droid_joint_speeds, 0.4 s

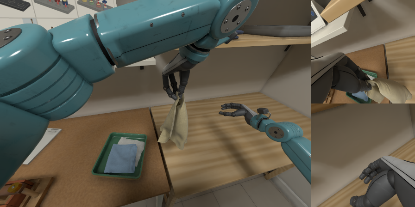R joints -14 46 31 114 59 -36 68, 496 -461 221, 68 60 -42, 66 -75 0, 45, tips 15 17 124, 21 77 125, 4 76 125. L joints 122 -22 -77 60 81 -114 115, 428 -148 403, -11 -15 -98, -81 -56 18, 0, tips 16 -41 126, 21 -52 126, 4 -48 124. Torso joints 285. Base. Head -12 38. Camera 161 -18 593, 77 -16 -62, -21 -98 0

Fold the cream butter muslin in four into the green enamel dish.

[0.00, 0.00, 0.00, 0.00, 0.00, 0.00, 0.00, 0.53, 0.000, 0.000, 0.000, 0.000, 0.000, 0.000, 0.000, 0.000, 0.000, 0.14, 0.01, -0.16, -0.26, 0.56, 0.01, 0.30, 1.00, 0.000, 0.000, 0.000, 0.000, 0.000, 0.000, 0.000, 0.000, 0.000, -0.001, 0.000, 0.000, 0.000, 0.00, 0.00]
